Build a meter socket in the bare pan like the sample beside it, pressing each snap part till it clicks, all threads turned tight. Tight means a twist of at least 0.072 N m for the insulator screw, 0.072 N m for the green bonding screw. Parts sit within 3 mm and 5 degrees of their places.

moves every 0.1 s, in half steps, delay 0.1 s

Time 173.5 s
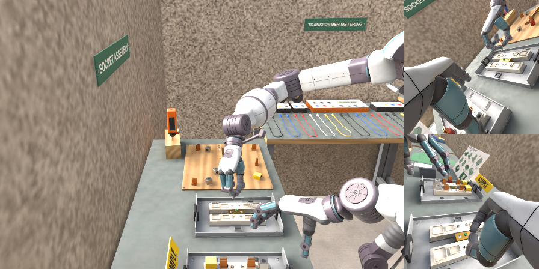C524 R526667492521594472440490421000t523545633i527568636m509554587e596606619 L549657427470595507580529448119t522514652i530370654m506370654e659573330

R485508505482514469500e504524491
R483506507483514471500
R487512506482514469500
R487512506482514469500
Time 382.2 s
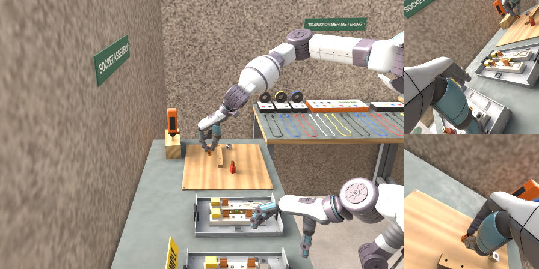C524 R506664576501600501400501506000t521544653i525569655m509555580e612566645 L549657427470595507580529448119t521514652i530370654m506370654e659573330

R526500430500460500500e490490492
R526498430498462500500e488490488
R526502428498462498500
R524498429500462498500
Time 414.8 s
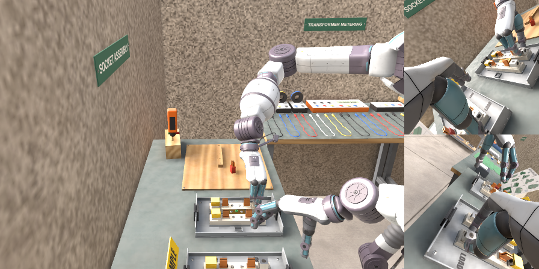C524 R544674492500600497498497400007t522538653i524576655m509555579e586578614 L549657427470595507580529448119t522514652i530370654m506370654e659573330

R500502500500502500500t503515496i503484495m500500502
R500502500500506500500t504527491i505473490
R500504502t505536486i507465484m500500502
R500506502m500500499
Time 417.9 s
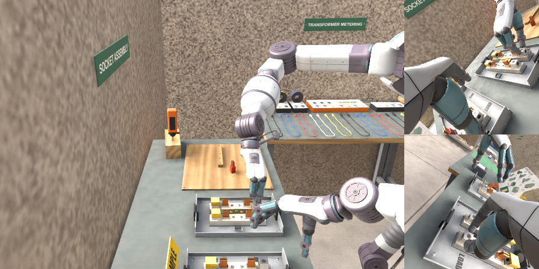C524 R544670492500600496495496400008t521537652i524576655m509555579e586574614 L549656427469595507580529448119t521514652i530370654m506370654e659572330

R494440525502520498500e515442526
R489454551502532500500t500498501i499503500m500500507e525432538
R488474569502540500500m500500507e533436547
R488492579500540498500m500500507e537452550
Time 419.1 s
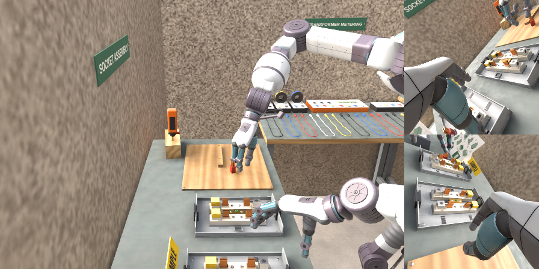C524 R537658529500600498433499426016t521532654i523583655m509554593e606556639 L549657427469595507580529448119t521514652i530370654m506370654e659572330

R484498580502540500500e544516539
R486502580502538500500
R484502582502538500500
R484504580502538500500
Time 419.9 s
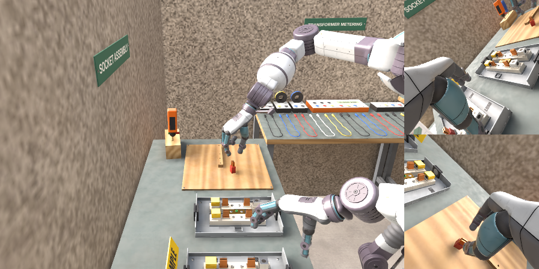C524 R531661560501600500404500471016t521532654i523583655m509554593e622564652 L549657427469595507580529448119t521514652i530370654m506370654e659573330

R497504505502504500500
hold
hold
hold
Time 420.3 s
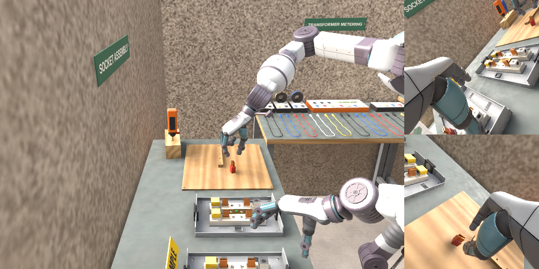C524 R530662561501600501403501474016t521532654i523583655m509554593e621564652 L549657427470595507580529448119t521514652i530370654m506370654e659573330

R497518494500498500500t500505500i500497500
R496532489500496500500t500506500i500495500
R496542491500496500500
R497532496t501504499i501496499m500500499
R500528500t500501500i500499500m500501500
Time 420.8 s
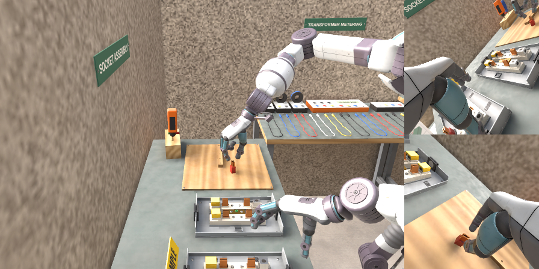C524 R530668560501600501404501472008t521538654i523579655m509554593e619568651 L549657427470595507580529448119t521514652i530370654m506370654e659573330

R500522500i500499500
R500516500t500499500m500500501
R500510500
hold
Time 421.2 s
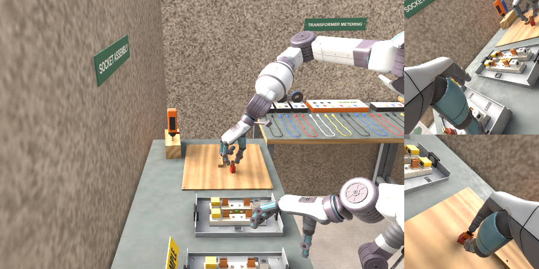C524 R530672560501600501404501472008t521538654i523578655m509555593e619570650 L549657427470595507580529448119t521514652i530370654m506370654e659573330

hold
hold
R502500498
R503500493e498496498
Re495496497
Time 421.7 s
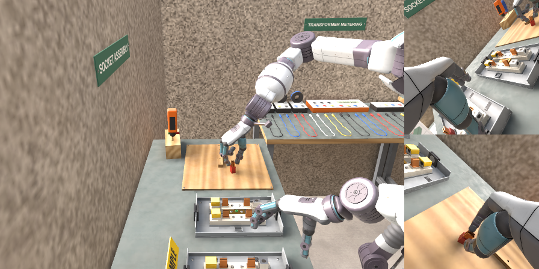C524 R530672559501600501404501472007t521538653i523578655m509554593e618570650 L549657427470595507580529448119t522514652i530370654m506370654e659573330

hold
hold
hold
hold
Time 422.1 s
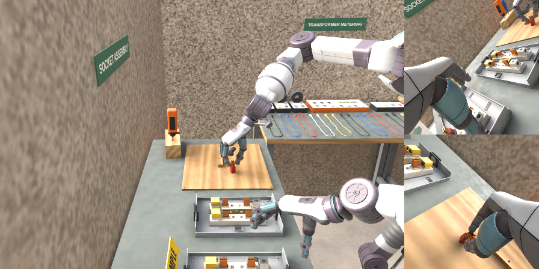C524 R530672559501600501404501472007t521538653i523578655m509554593e618570650 L549657427470595507580529448119t521514652i530370654m506370654e659573330

Rt500503500i500497500
Rt500505500i500496500
Ri501496500
Rt500504500i501495500
Rt500504500i501496500
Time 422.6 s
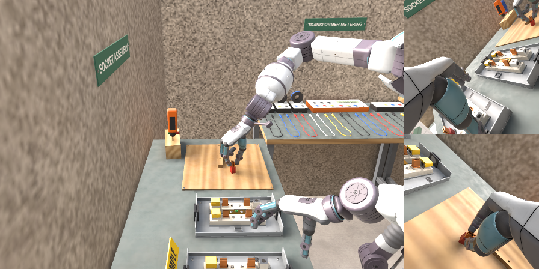C524 R530672559501600501404501472002t521542653i524574655m509554593e618570650 L549657427470595507580529448119t521514652i530370654m506370654e659573330

Rt500504500i500496500
Rt500500499i500499500
Rt500503499i500496499m500500498
Rt500506498i501493498m500499496
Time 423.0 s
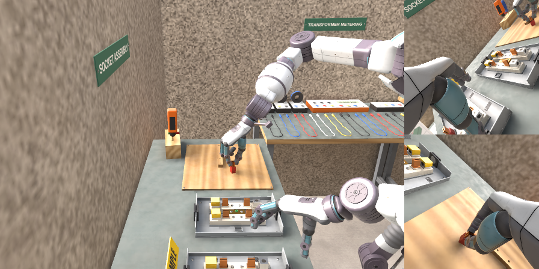C524 R530672559501600501404501472000t521544653i524572655m509554593e618570650 L549657427470595507580529448119t521514652i530370654m506370654e659573330

Rt501507498
R500488500500498500500t501507498i501493498m500500496
R500468498500494500500t501507498m500500496
R499446482500484500500m500500496
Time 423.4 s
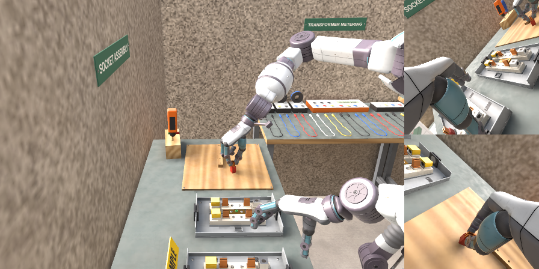C524 R530672559501600501404501472000t521545653i524570655m509554589e618569650 L549657427470595507580529448119t521514652i530370654m506370654e659573330

R498434458500474500500m500500496e486450488
R495440430500464500500e466448472
R493462406500462500500m500500496e447458455
R493484394500460498500e437472444
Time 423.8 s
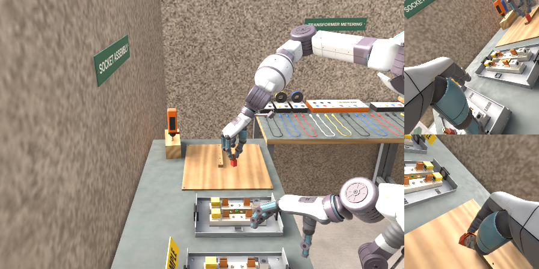C524 R530659549500600501412500453000t521545653i524570655m509554584e613559645 L549657427469595507580529448119t522514652i530370654m506370654e659573330

R494496389500460498500m500500496e432480437
R494498389500460500500e433482431
R496500389498462500500e434484427
R496496389498462500500m500502498
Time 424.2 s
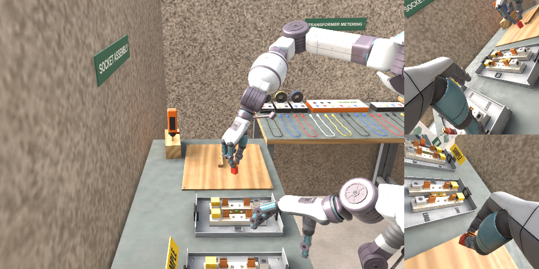C524 R528659528500600501428501431000t521545653i524570655m509554580e599555632 L549657427470595507580529448119t522514652i530370654m506370654e659573330

R496500389500462498500
R494500389500460500500
R492500390498460500500e445516421
R495502391498460500500e449528422
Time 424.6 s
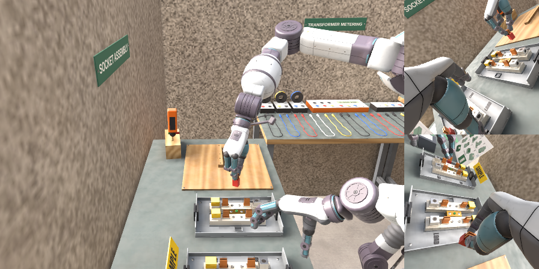C524 R527658505500600501449501414000t521545653i524570655m509556578e587556616 L549657427470595506580529448119t521514652i530370654m506370654e659573330

R496500389498462500500e453540421
R496498389500462500500e457552420
R496504389500460500500e460558416
R496516397498462500500e464564415
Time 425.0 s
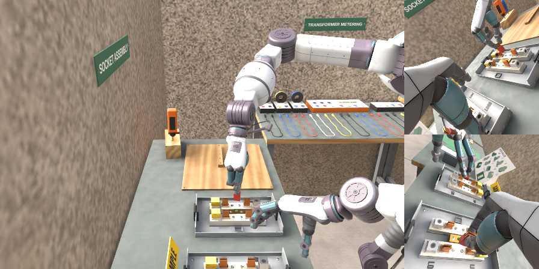C524 R526658486500600501470501405000t521545653i524570655m509556578e581562604 L549657427470595506580529448119t521514652i530370654m506370654e659573330

R496532409498464500500e471568416
R497548436500470500500e480568433
R500550465500480500500e490558457
R498540490498490500500e499538482
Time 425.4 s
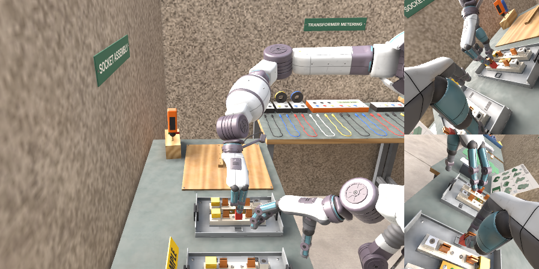C524 R525665467501600501497501400000t521545653i524570655m509556578e574578586 L549657427470595507580529448119t521514652i530370654m506370654e659573330

R500522500498494502500e501520494
R500512502
hold
hold
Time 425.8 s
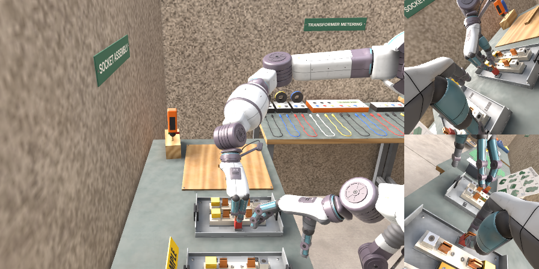C524 R525669467500600501501501400000t521545653i524570655m509556578e574581585 L549657427470595507580529448119t522514652i530370654m506370654e659573330

hold
hold
R500500500
hold
R500500500500502498500
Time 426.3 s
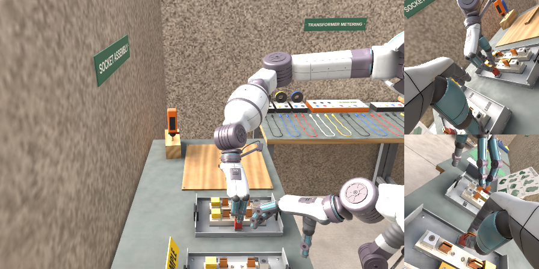C524 R525670467500600501500501400000t521545653i524570655m509556578e574581585 L549657427470595507580529448119t521514652i530370654m506370654e659573330

R500500500494512499500
R500502502489520498500
R503502504490516500500
R502502502496508501500
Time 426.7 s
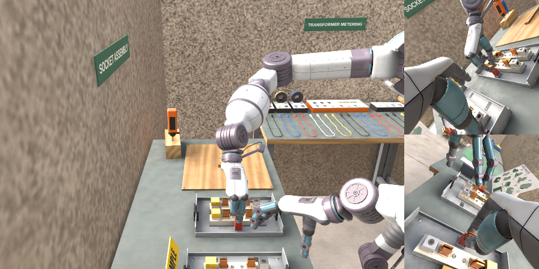C524 R525670467501600496491496401000t521545653i524570655m509556578e575581588 L549657427470595507580529448119t521514652i530370654m506370654e659573330

R500504500
R500506498500500500500
R500510500
R500508500
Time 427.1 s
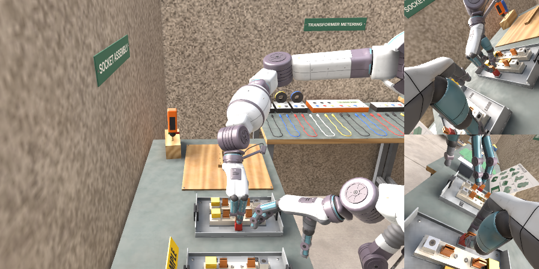C524 R525671466500600495490495401000t521545653i524570655m509556578e575582589 L549657427470595507580529448119t521514652i530370654m506370654e659573330

R500508500
R500508500
hold
hold
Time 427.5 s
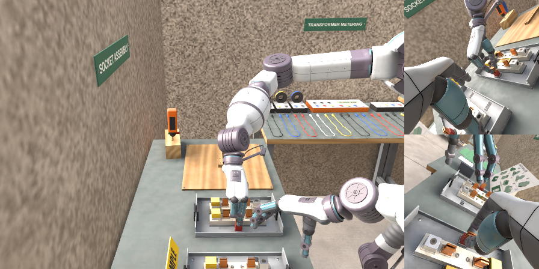C524 R526673467500600495490495401000t521545653i524570655m509556578e576583588 L549657427470595507580529448119t521514652i530370654m506370654e659573330

R500504500500506500500t503510498i502490497m500500501
R500504500498510500500t504520493i504479492m500499503e498482502
R500506502500508500500t505532486i506468484
R500508502500504500500t505535484i506466482m500500501
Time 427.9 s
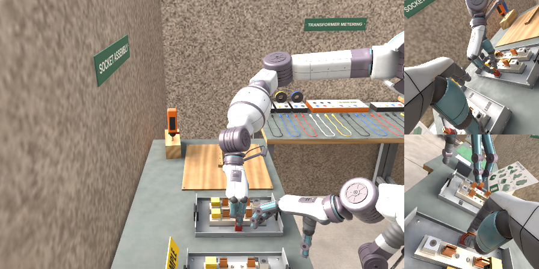C524 R525673467500600495485495401000t522546653i526569655m509555581e575580588 L549657427470595507580529448119t521514652i530370654m506370654e659573330

R500512500i506465482m500501499
R500516500m500501498
R500522500
R500528502t507534485
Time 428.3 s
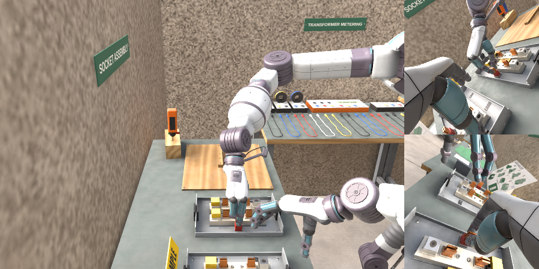C524 R526673467500600495485495401000t520546652i525568654m509556579e575581588 L549657427469595507580529448119t521514652i530370654m506370654e659573330

R500532500t506535484
R500536500
hold
R498536500
hold
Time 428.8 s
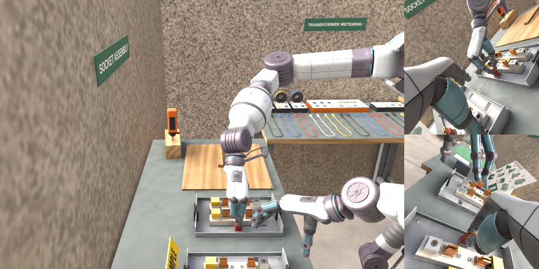C524 R526673467500600494485494401000t520547652i525569654m509556579e575582588 L550657427469595507580529448119t521514652i530370654m506370654e659573330

hold
R500526500
R500514500
R498508498
R498502498
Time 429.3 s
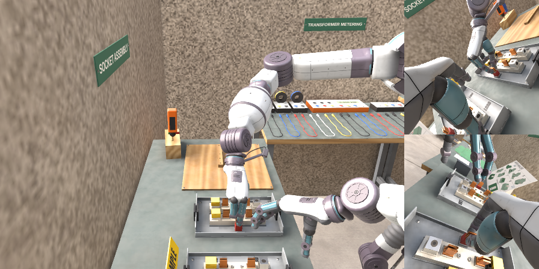C524 R526673467500600494485494401000t520547652i525569655m509556579e575581589 L549657427470595507580529448119t521514652i530370654m506370654e659573330

R500500500
hold
hold
hold
hold
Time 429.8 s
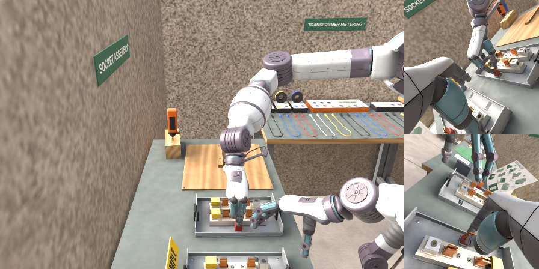C524 R526673467500600495485495401000t520547652i525569655m509556579e575581589 L549657427469595507580529448119t522514652i530370654m506370654e659573330

hold
hold
R498502500
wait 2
Rt502518494i503482493
R500500500t500499500i500499500
R500496500i500501500
R498492500
R498482500t500500499i500500499e498482500
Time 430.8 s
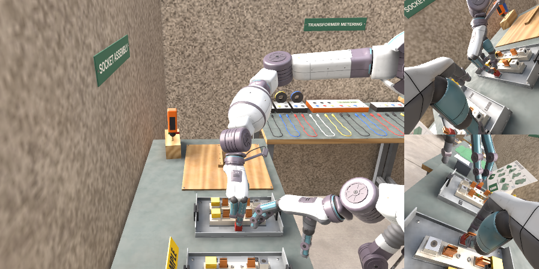C524 R526673467500600495485495401000t520544653i524570655m509556579e575581589 L549657427469595507580529448119t522514652i530370654m506370654e659573330

R500472500i500500499
R502458500t500496500i499504500m500500501
R502446500t501491501i499509500m500501504
R502426502t501489501i498512500m500498508e500454510
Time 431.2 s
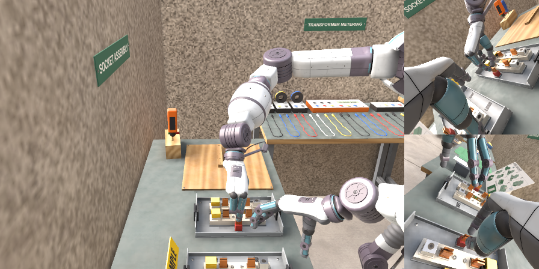C524 R525667467500600495485495401000t520544652i524571654m509556579e575577590 L549657427469595507580529448119t521514652i530370654m506370654e659573330

R503412508502500500500t501488501i498512500m500496507e503442516
R508404523i499508500m500499507e509436529
R517408538m500500506e516442542
R525420559502498498500m500502504e525448559
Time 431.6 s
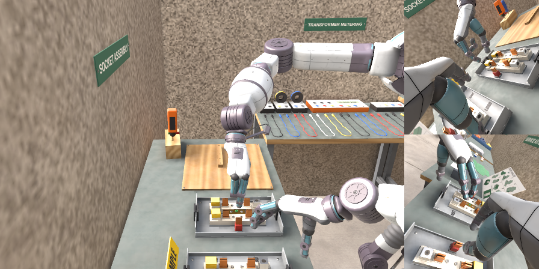C524 R526649469499600496485496401020t521530653i522586655m509554588e577563596 L549657427470595507580529448119t521514652i530370654m506370654e659573330

R532436574504498497500m500500503
R536454587
R539470595e546482585
R540484598502500498500e553486590
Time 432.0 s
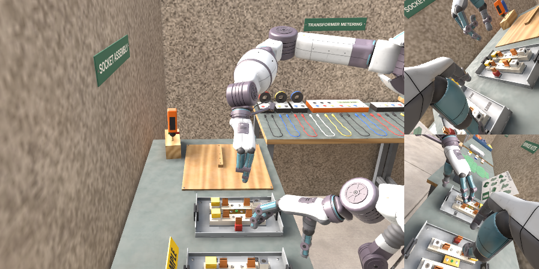C524 R532637482500600497486497401021t521529654i522587655m509554592e582557607 L549657427469595507580529448119t521514652i530370654m506370654e659573330

R540490600504500499500e554490584
R542500600e558498583
R542502600504498497500e561500580
R540502600e565502578
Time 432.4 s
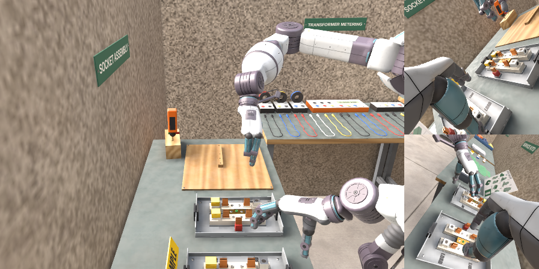C524 R540635501499600498485498401021t521529654i522587655m509554592e593555624 L549657427470595507580529448119t522514652i530370654m506370654e659573330

R540502598504500497500e566504573
R536504587e560506564
R529500568e549504548
R518502543
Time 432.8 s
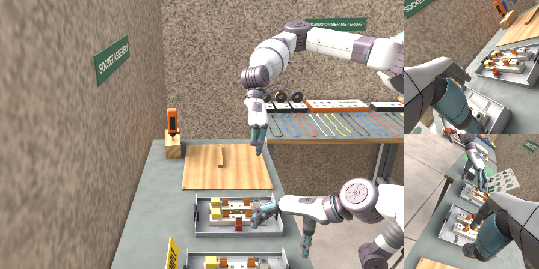C524 R548635520500600500486500401021t521529654i522587655m509554592e607556639 L549657427470595507580529448119t521514652i530370654m506370654e659573330

R508500523502498500500
R503502508
hold
hold
